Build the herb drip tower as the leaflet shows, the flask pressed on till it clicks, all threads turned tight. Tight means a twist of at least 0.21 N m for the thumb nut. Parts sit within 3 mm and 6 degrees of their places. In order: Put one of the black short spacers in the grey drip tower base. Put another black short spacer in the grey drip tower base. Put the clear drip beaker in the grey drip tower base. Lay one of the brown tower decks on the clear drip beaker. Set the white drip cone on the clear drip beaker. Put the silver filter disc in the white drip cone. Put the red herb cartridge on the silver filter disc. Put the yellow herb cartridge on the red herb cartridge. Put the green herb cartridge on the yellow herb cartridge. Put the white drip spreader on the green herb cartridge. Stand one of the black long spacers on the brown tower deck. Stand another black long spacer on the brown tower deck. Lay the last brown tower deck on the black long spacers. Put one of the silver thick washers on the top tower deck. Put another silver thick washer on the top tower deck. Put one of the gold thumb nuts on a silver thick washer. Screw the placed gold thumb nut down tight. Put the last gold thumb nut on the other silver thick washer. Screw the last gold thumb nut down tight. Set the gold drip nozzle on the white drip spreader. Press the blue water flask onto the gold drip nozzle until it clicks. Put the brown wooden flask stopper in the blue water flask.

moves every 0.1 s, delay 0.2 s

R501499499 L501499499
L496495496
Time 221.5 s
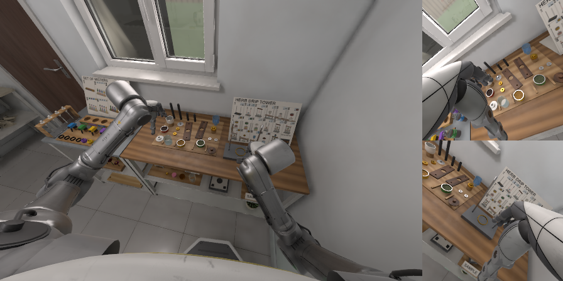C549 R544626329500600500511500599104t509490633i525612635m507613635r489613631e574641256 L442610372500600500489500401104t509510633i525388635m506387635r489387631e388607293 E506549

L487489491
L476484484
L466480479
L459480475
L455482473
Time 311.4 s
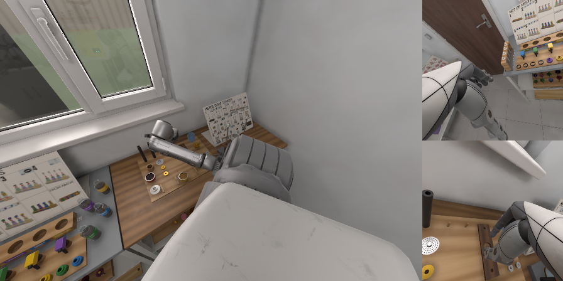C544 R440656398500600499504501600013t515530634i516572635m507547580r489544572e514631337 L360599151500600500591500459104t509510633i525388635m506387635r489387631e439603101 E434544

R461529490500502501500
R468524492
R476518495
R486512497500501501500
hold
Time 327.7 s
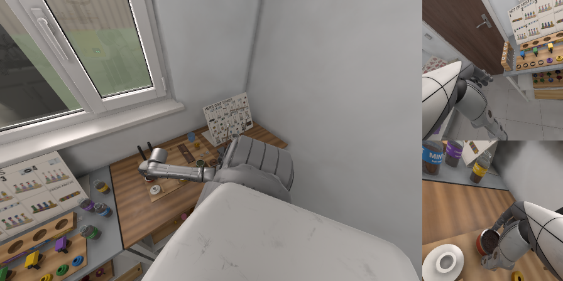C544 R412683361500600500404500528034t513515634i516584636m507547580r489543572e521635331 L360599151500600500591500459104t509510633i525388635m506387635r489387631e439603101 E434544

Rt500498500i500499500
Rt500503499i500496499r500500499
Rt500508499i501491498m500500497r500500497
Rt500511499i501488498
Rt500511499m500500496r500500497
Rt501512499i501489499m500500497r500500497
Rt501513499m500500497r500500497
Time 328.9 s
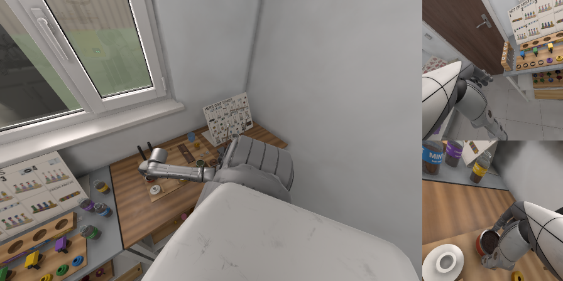C544 R412683361500600500404500528033t513515634i516581636m507547572r489544564e521635331 L360599151500600500591500459104t509510633i525388635m506387635r489387631e440603101 E434544

R501498500t500512499r500501498
R501490500t500512499m500501498r500502499
R503481501t500512498m500501499
R512471505500501500500t500512498
R523466510t500512498
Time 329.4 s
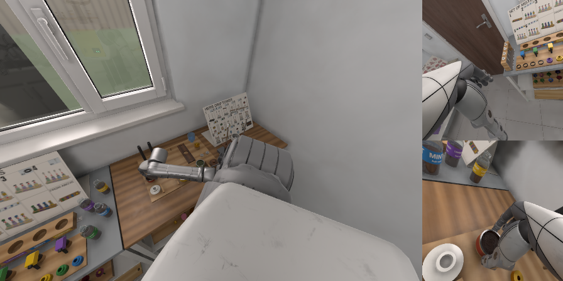C544 R413680361500600500404500528033t513515634i516581635m507548568r489547560e522635332 L360599151500600500591500459104t509510633i525388635m506387635r489387631e440603101 E434544

R532462515500502500500t500512499
R538461518499503500500t500512499e529489513
R541463521499503500500t500512499
R542465524500503499500t500512499
R542468528500504499500t500512499
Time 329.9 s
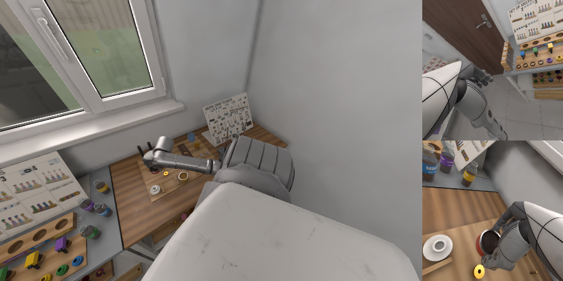C544 R426663367499600500405499532034t513515634i516581635m507549568r489547560e535630338 L360599151500600500591500459104t509510633i525388635m506387635r489387631e439603101 E434544

R542470530499506500500t500512499
R542472532499506500500t500512499
R541473534500506499500t500512499
R540474536500507499500t500512499
R540475536500508500500t500512499
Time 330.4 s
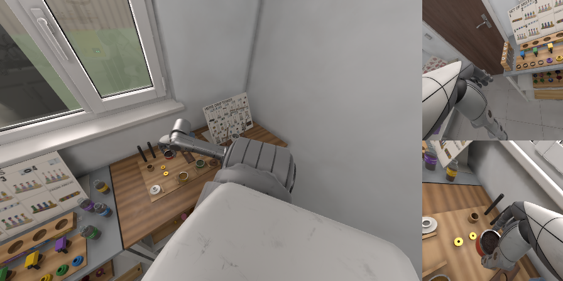C544 R449647383500600500409500541034t513515634i516581635m507549568r489547560e552620345 L360599151500600500591500459104t509510633i525388635m506387635r489387631e439603101 E434544

R540476536500508500500t500512498
R541477536500507499500t500512498e520484505
R541477535500507499500t500512499e519484504
R542477533500508500500t500512499
R544476530501509500500t500512499
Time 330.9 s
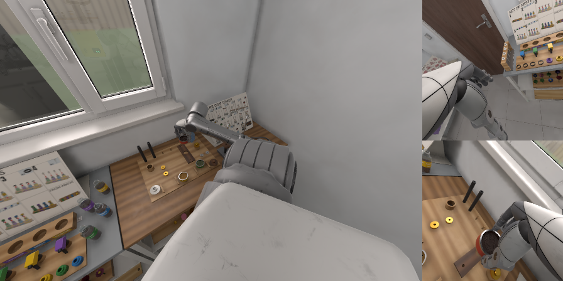C544 R467636400500600500414500551033t513515634i516581635m507549568r489547560e564611347 L360599151500600500591500459104t509510633i525388635m506387635r489387631e439603101 E434544

R546476527501508499500t500512499
R548475524500508499500t500512499
R549474520500508500500t500512499
R550474517500508500500t500512499
R551474513501508499500t500512499
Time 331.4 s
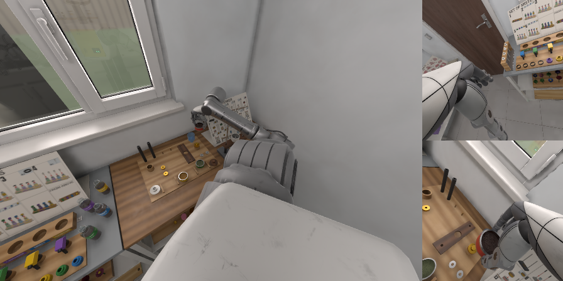C544 R490624414500600500422500563034t513515634i516581635m507549568r489547560e575602346 L360599151500600500591500459104t509510633i525388635m506387635r489387631e439603101 E434544

R552475509500509499500t500512498
R553476505500509499500t500512498
R554480503500508499500t500512499
R555487502500508500500t500512499
R554504502500508500500t500512499
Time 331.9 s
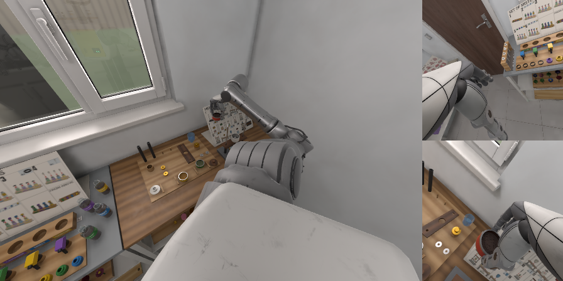C544 R517612420500600500433499574033t513515634i516581635m507549568r489547560e587596340 L360599151500600500591500459104t509510633i525388635m506387635r489387631e439603101 E434544

R549521501500508499500t500512499
R538538501500506499500t500512499
R526547501500505499500t500512499e499524476
R515551500t500512499
R508549499500502500500t500512498
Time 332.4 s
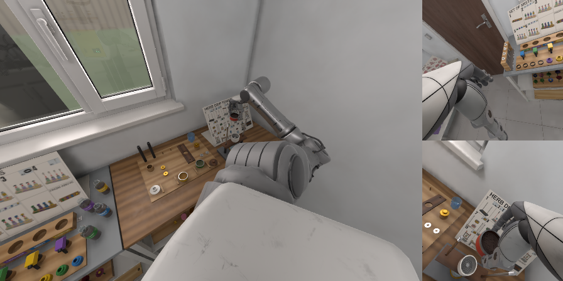C544 R541623421500600500443500582034t513515634i516581635m507549568r489547560e592602328 L359599151500600500591500459104t509510633i525388635m506387635r489387631e438603101 E434544

R504540499t500512498
R501528499501501500500t500512499
R500514499t500512499
Rt500512499
Rt500512499
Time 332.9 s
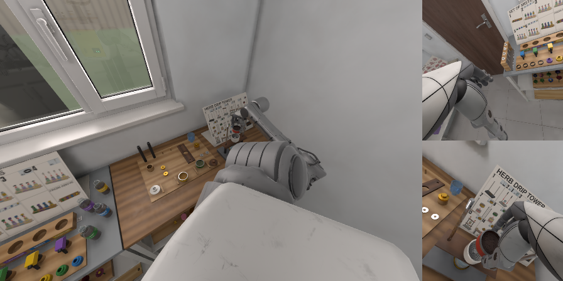C544 R543641421500600500445499583034t513515634i516581635m507549568r489547560e589610322 L360599151500600500591500459104t509510633i525388635m506387635r489387631e438603101 E434544

Rt499512499
Rt499512499
Rt499512498
Rt499512498
Rt499512498
Rt499512499
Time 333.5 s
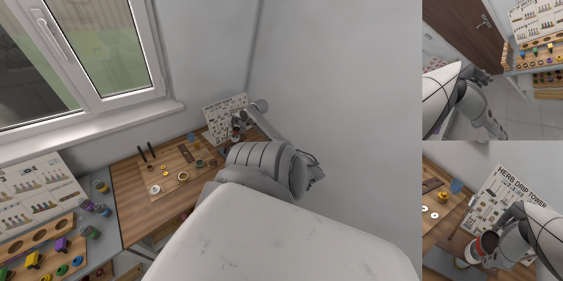C544 R543641421500600501445499583033t513515634i516581635m507549568r489547560e589610322 L360599151500600500591500459104t509510633i525388635m506387635r489387631e439603101 E434544

Rt499512499
Rt499512499
Rt499512499
R500504499t499512499
R500512498499500500500t499512499
R501517498t499512498
R501516499t499512498
R501513500t499512498
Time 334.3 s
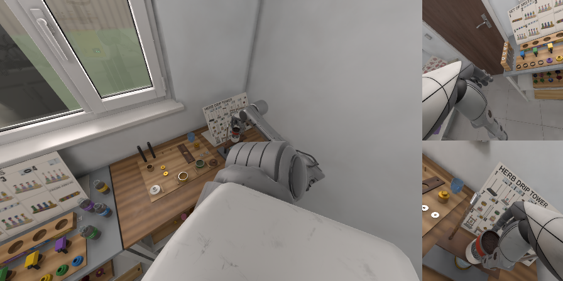C544 R543645421500600500445500583034t513515634i516581635m507549568r489547560e588612321 L360599151500600500591500459104t509510633i525388635m506387635r489387631e439603101 E434544

R501510500t499512499
R501507499t499512499
Rt499512499
Rt499512499
Rt499512499
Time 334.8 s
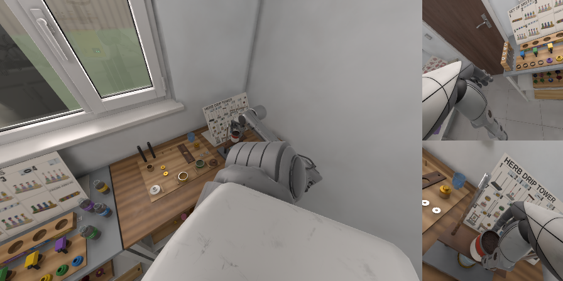C544 R543650421500600500445500583034t513515634i516581635m507549568r489547560e587614320 L360599151500600500591500459104t509510633i525388635m506387635r489387631e439603101 E434544

Rt499512499
Rt500506499i501494499
Rt500500499i500500501
Rt500499500i500501500
hold
R501499500500500501500t500499500i500500499
Rt500499500i500501500
Rt499495500i500505500m500500501
Rt499495500i500509500m500499506r500498505
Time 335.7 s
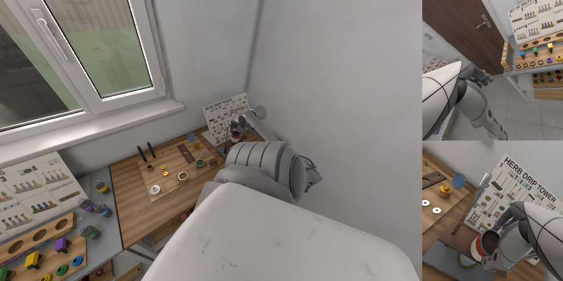C544 R543650421499600500445500583037t512513634i516583635m507549568r489547560e587614320 L360599151500600500591500459104t509510633i525388635m506387635r489387631e439603101 E434544

Rt499497500i500507500m500498508r500497507
Rt500500501m500499508r500497507
Rt500502500m500500506r500499505
Rr500500504
hold
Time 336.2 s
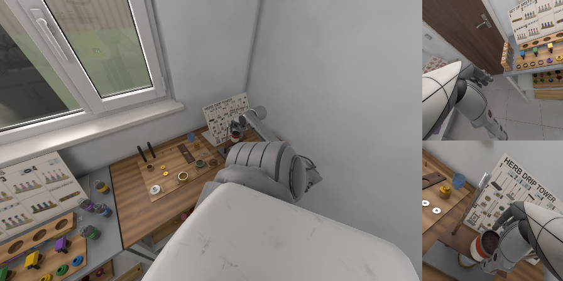C544 R543650421499600500445500583044t512509634i516591635m507547578r489543569e587614320 L360599151500600500591500459104t509510633i525388635m506387635r489387631e439603101 E434544

Rm500500501
R500494499
R500484499
R497472497
R492464493
R485459488500499500500
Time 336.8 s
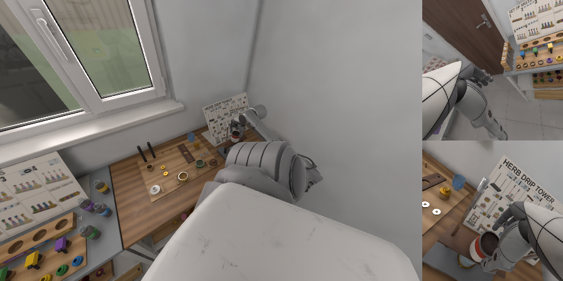C544 R543646421499600500445500583043t512510634i516591635m507547580r489544571e589612321 L360599151500600500591500459104t509510633i525388635m506387635r489387631e439603101 E434544

R479456484
R472457479499498500500
R467462476499497500500e499494511
R463476472499496500500
R459492470499494500500
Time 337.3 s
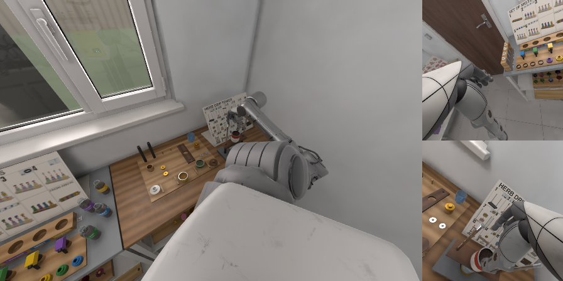C544 R532626413499600500443500582043t512510634i516592635m507547580r489544571e591607325 L360599151500600500591500459104t509510633i525388635m506387635r489387631e438603101 E434544

R458509469499493500500
R459522470500493500500
R461529471500493501500
R462531471500492501500
R463531472500492501500
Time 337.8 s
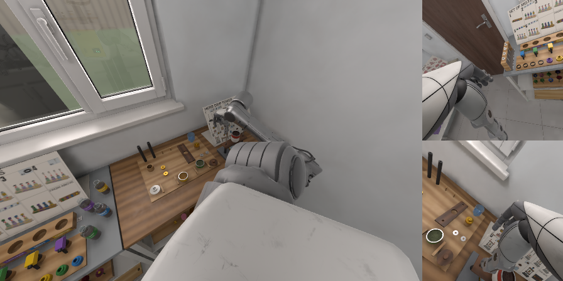C544 R510629397500600500434500575043t512510634i516592635m507547580r489544571e586613324 L360599151500600500591500459104t509510633i525388635m506387635r489387631e438603101 E434544

R463531472500493500500
R463531472499493500500
R463531472500494500500e477523488
R463532472500494501500
R463532473500495501500
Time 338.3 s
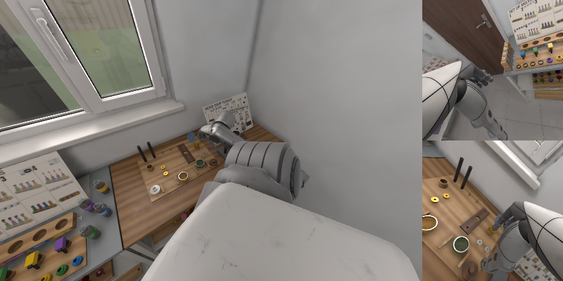C544 R492643384501600500426501567043t512510634i516592635m507547580r489544571e577623319 L360599151500600500591500459104t509510633i525388635m506387635r489387631e439603101 E434544

R464532473500495500500
R464532473500496500500
R465531474500497501500
R467530475
R472525479500499501500
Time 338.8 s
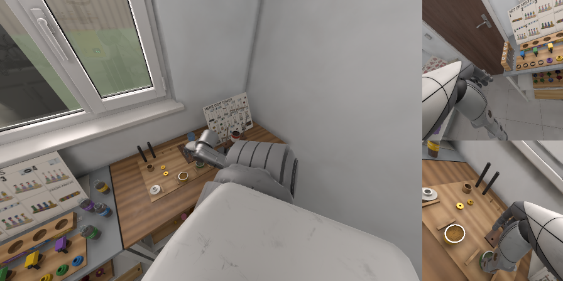C544 R473661370501600500421501561043t512510634i516592635m507547580r489544571e564634312 L360599151500600500591500459104t509510633i525388635m506387635r489387631e439603101 E434544

R479519484500499500500
R488512490
hold
R500501499
hold
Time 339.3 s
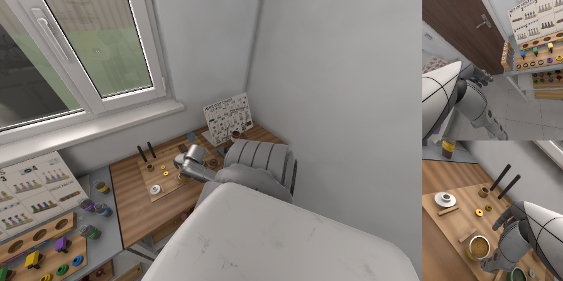C544 R461671362501600500420500560043t512510634i516592635m507547580r489544571e556639307 L360599151500600500591500459104t509510633i525388635m506387635r489387631e439603101 E434544

hold
hold
hold
R501500501
R502500502
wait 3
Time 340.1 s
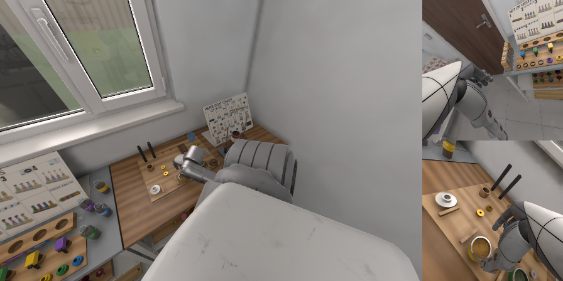C544 R462671363500600500420500560043t512510634i516592635m507547580r489544571e556639307 L360599151500600500591500459104t509510633i525388635m506387635r489387631e439603101 E434544

R501509499
R501518499
R501522500
R501520501
R501517500
